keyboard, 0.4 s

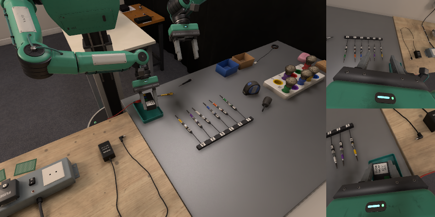R -68 583 585, 22 75 -63, -94 1 -33, 43. L 88 382 653, 16 66 -74, -95 -10 -29, 59. Camera 630, -2 72 70, 100 2 0

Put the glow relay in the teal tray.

R> d2 f4 s1 x10
